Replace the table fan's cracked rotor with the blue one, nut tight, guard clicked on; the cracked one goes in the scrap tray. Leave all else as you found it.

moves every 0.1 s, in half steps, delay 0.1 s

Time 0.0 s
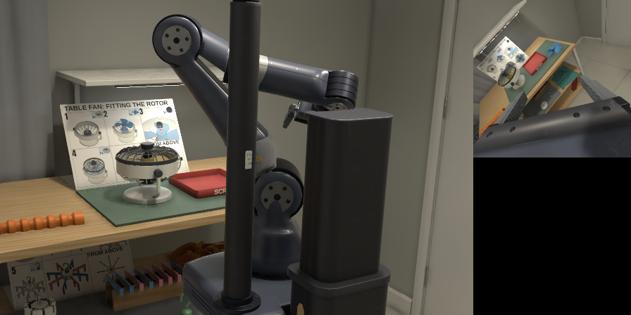C513 R542563591488552584597526498110e468509544

hold
B505500500
B518501500
R500500504 B533502500
B546503499
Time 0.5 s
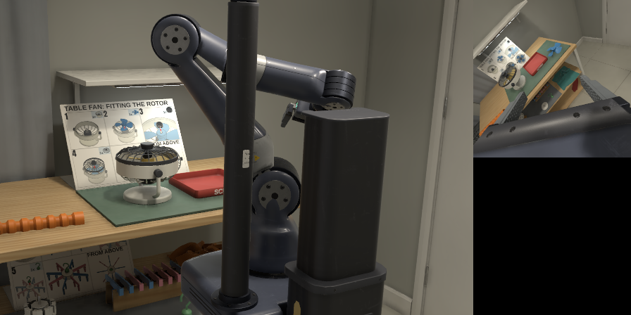C513 R540563594488552584597526498110e466509546

B551503499
B548503499
B540503499
B527502500
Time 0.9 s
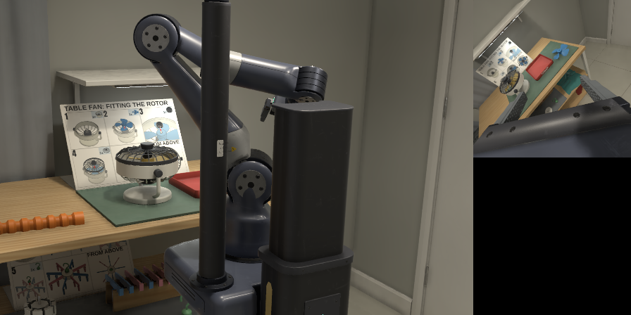C513 R529563613488553584597525497110e456509564

hold
hold
R504500498498498502460 B500500500
R495504512490490505460
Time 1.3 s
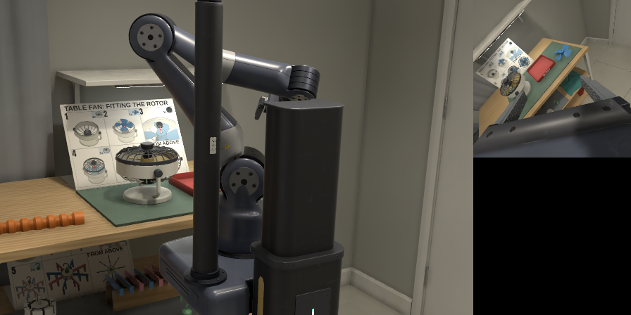C513 R527563617488553584597526497110e452509570

R491508526480482509460
R490508532473478511461
R490510538474478509500
R487512549474478505500
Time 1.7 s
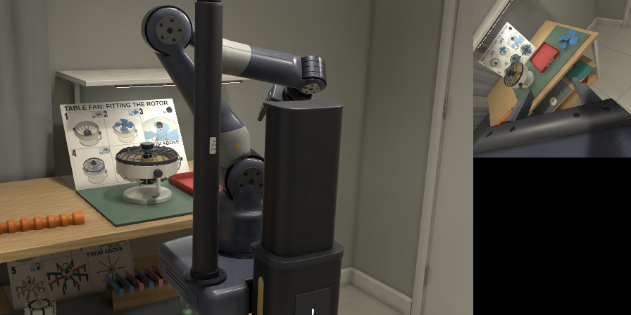C513 R524564623474564573594532506076e460505558

R485514557474478501500
R481514567474478495500
R472516577474476493500
R464518582478476491500
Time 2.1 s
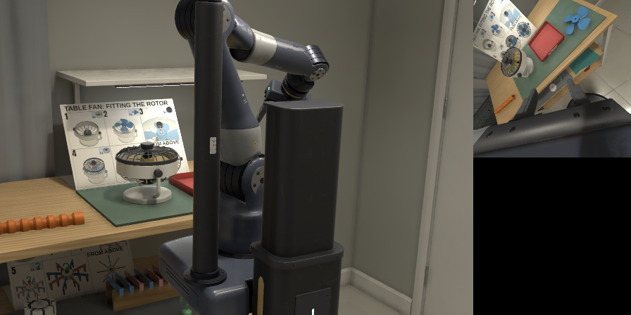C513 R520568636464577553593533516059e480498549

R458518586483478489500
R450516584487480487500
R444516579491482486500
R438516577495482486500
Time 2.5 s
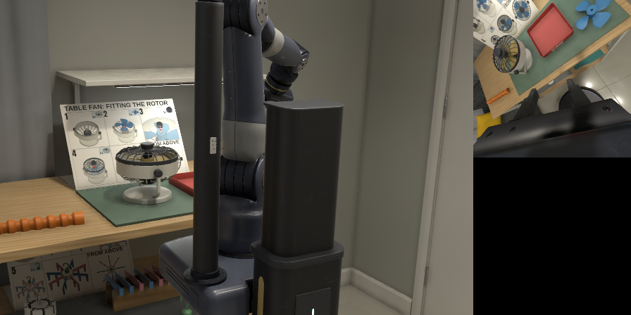C513 R510572654464586536592528527059e498494558

R432516573497482488500
R429516566499484490500
R425516562501484490500
R419516558503484490500
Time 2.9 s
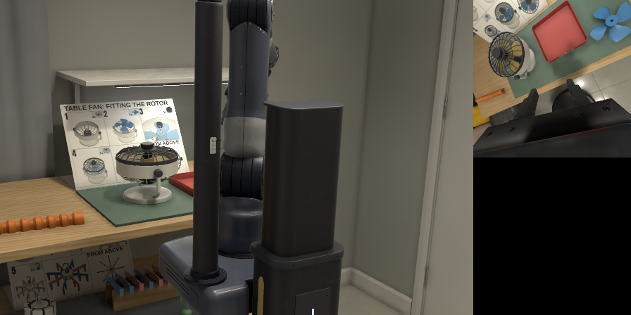C513 R495576670468590529590520538059e504493572

R417514554503484490500
R413512548504486492500
R410514543506486492500
R406514537506484492500
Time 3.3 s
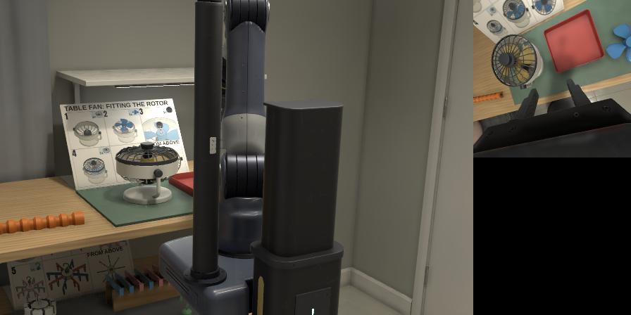C513 R476579681472592527586512549059e502495585

R404514533506484494500
R405514525508486496500
R403512519508486496500
R401512515508486498500
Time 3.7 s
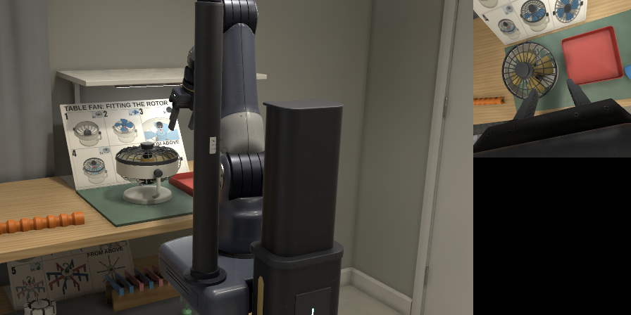C513 R454582688473592528581505559059e495498595

R403514509508486498500
R416510504506488498500
R432508501506490500500
R458504500
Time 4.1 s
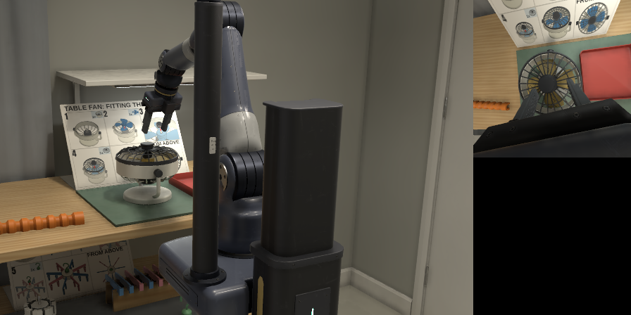C513 R434585690472591530575501567059e487501601

R482500499502498500500
R498498498500498500500
R502500498
hold
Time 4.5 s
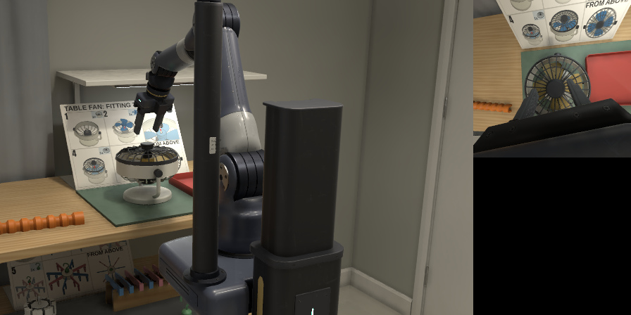C513 R430586690471591531573500568059e485502602

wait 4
R504498498
hold
hold
hold
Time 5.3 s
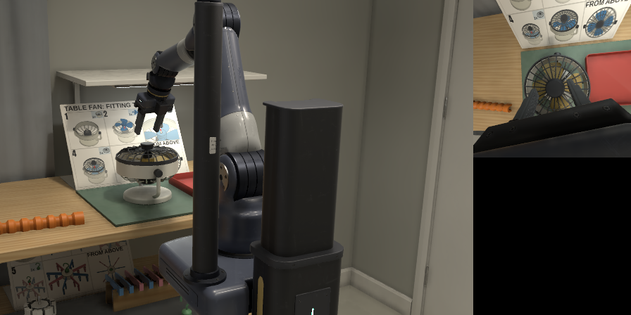C513 R430586690471591531573500568059e485502602

R502514498
R504530496
R504536496
R504534498
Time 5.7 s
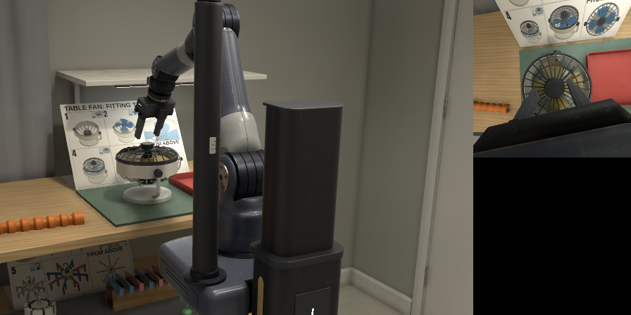C513 R430590690471591531573500568059e484502603

R502530498
R502526498
R500514498
hold
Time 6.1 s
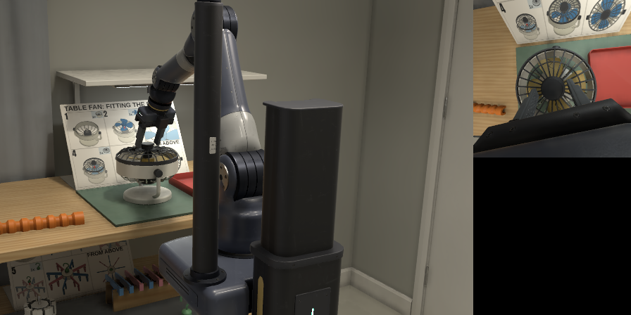C513 R431596689471591530573500568059e483503605

R502500498
R502500500500500500460
R502498500500500500460
R502498500500500500460
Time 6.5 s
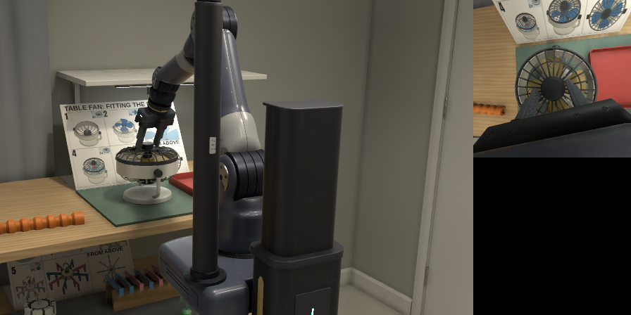C513 R430597690471591531573500568051e483503605

R502498498502500500460
R502498500502500500460
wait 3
R502494500
R502488500
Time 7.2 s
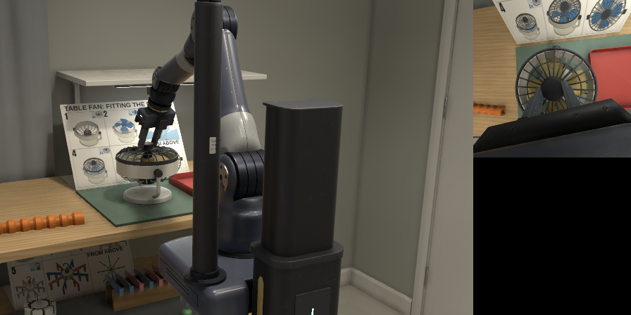C513 R430597689471591531573500568038e483503605

R502478500
R502476498
R502472498
R502468498
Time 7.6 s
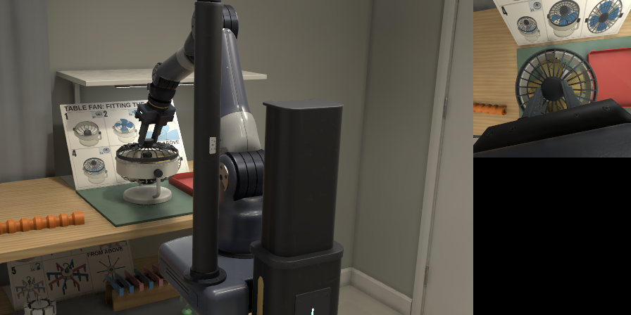C513 R431593690471591531573500568038e484503604

R502476498
R500490498
R500496500
hold
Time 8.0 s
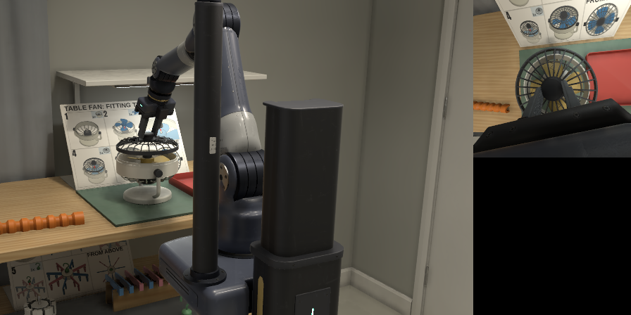C513 R430589689471591531573500568038e485502602

hold
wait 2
R482482491500496500500
R457468480500492500500
R432470468500490500500
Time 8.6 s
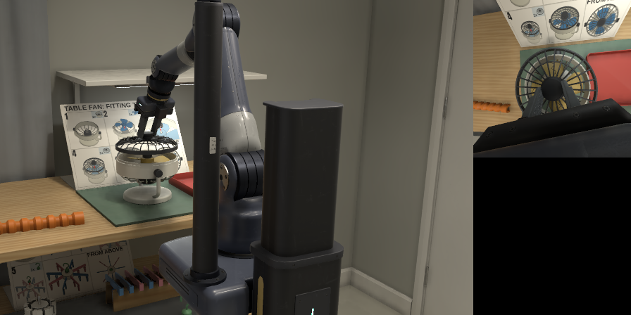C513 R429587689471591531572500569038e484502602

R414482462500486502500
R404492457500484502500
R402496457498486500500
R402498457500486500500
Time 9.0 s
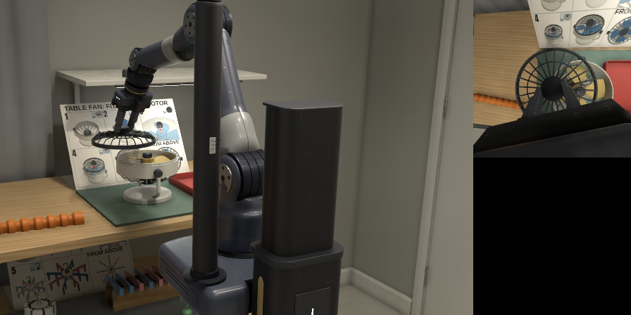C513 R411583681468591528565500576038e479503601

R404502457500484502500
R406510457500484502500
R406520459500484502500
R412536463500486502500
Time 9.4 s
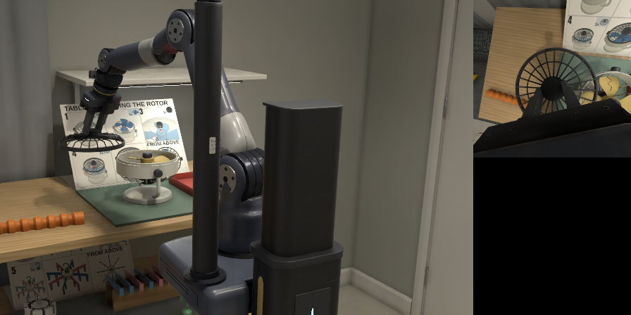C513 R389584672465591524556500583038e468507602

R420552466500486502500
R435570471500486500500
R449584475500486500500
R465594482500486502500
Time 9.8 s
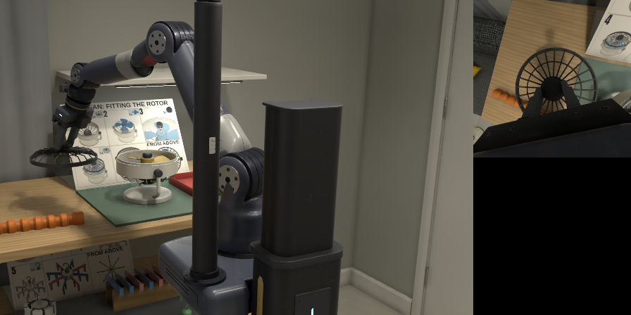C513 R371596665463591520547500588038e457514604

R479600489500486502500
R490598495500490502500
R498590498500492502500
R502568498
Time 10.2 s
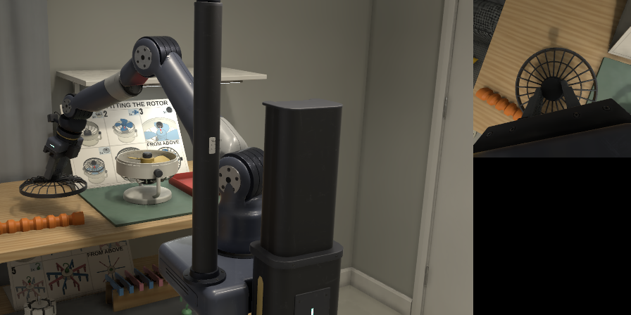C513 R365618662461591516538500592038e448523608

R504546498500498500500
R504530498
R502520500
R502510500
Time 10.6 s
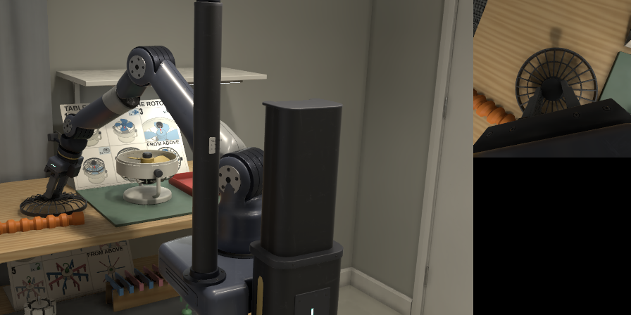C513 R365630662460591515536500593038e445529611

hold
R504500498
hold
R504500498500500500522
hold
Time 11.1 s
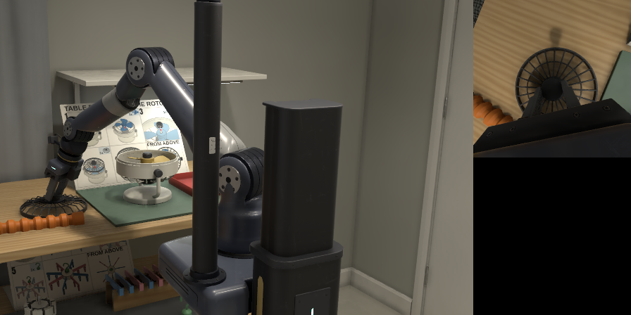C513 R365631662460591515536500593039e444529611

R502498500
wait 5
R502496500
hold
hold
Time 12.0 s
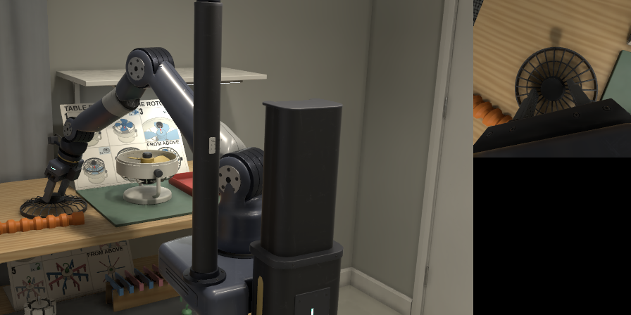C513 R365631662460591515536500593060e444529611

hold
R502470498500500500486
R504440498
R508416500498504496500
R512406503494510492500
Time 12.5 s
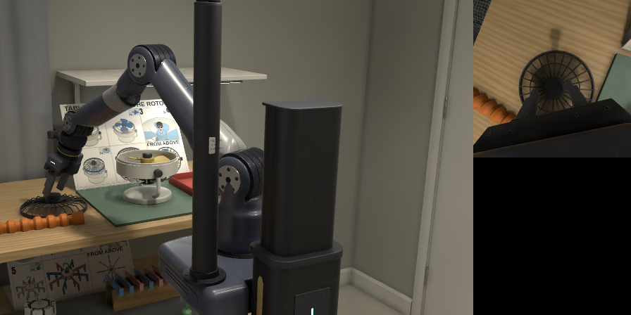C513 R365625662460591515536500593050e446526610

R520402507493512490500
R531404512493512490500
R549412519493512490500
R563424523493512488500
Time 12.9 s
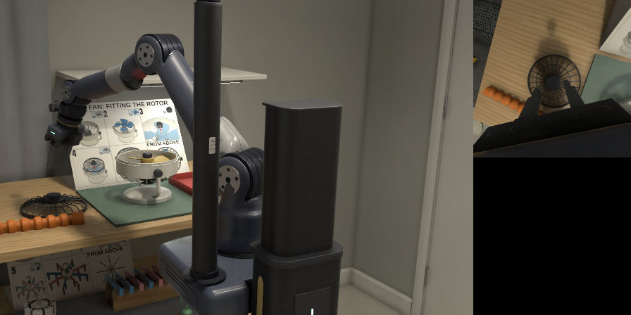C513 R369605663468594514543502590046e451520607

R577438530493514488500
R584454534493514488500
R592468537493512488500
R596480539493512488500
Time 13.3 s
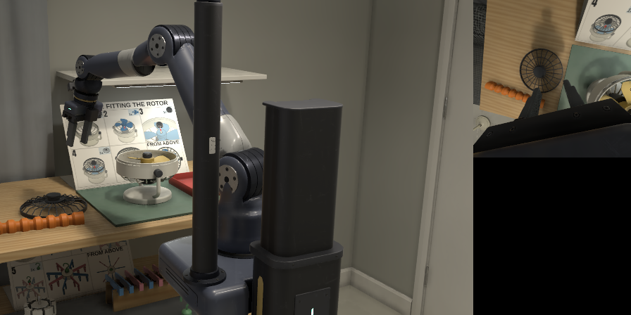C513 R384591670478597511552502585046e459515608

R598492539491514488500
R596498539491514488500
R596500537493514488500
R598502537493514488500
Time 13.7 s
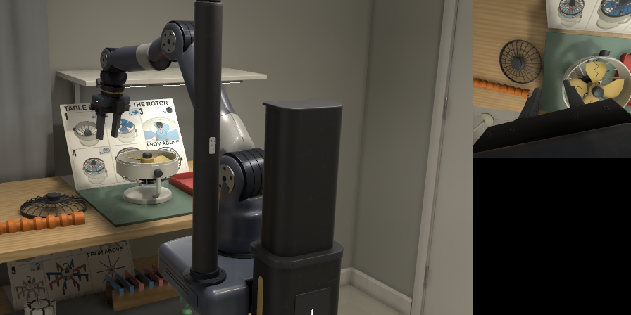C513 R405589679487599507561503579046e466513611

R596508537493512488500
R590514537493512488500
R567522527495510490500
R541526516496508494500
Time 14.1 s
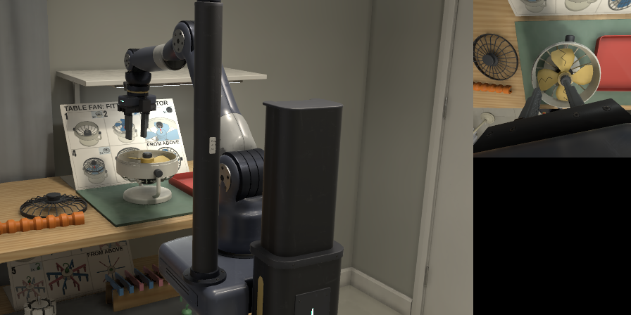C513 R425591687496600502569501573046e472513616

R522518505498504496500
R510508503
hold
hold
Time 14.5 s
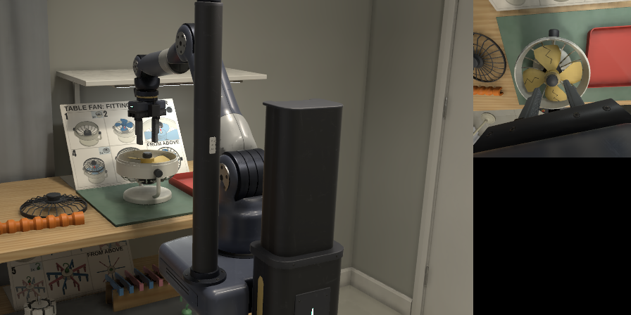C513 R431595689500600500571500570046e473514619

R502498498
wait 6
R500500496
hold
R502498498
hold
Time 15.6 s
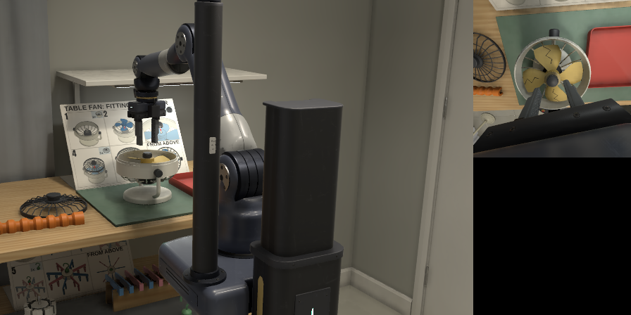C513 R431595689500600500571500570046e473514618

R502510500
R500530498
R500542498
R500540498
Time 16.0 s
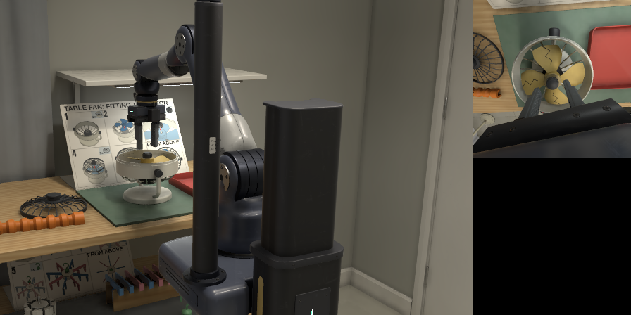C513 R431600689500600500571500570046e473515619

R502530500
hold
hold
hold
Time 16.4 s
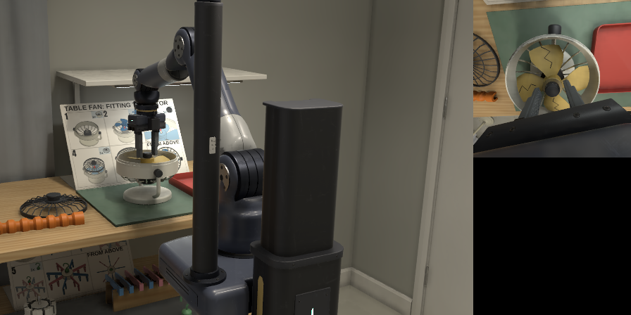C513 R431605689500600500571500570046e472517621

R502498498500500500460
R502498498500500500460
R502498498500500500460
R500498498500500500464
hold
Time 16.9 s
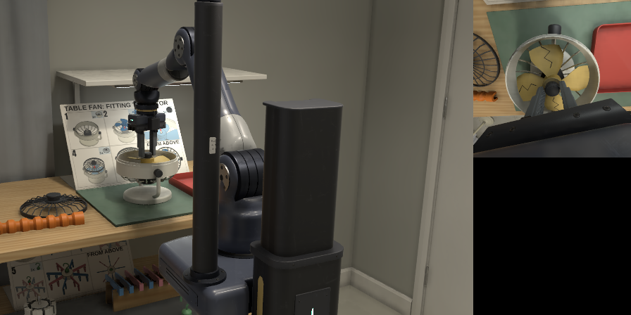C513 R431605689500600500571500570027e472516621

hold
R500500498500492500500
R500502498500478500500
R500504498500450500500
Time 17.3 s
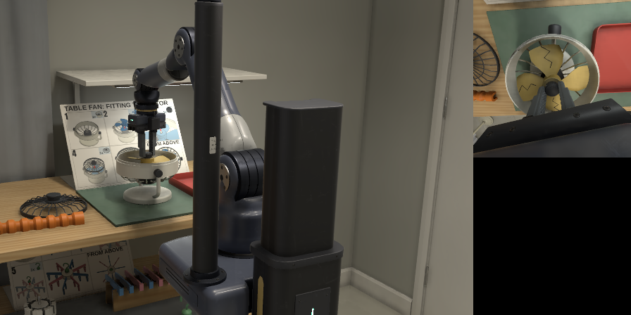C513 R431605689500600500570500572026e472517621

R500504498500416502500
R500504498500396502500
R500504498500390502500
R500504498500390502500
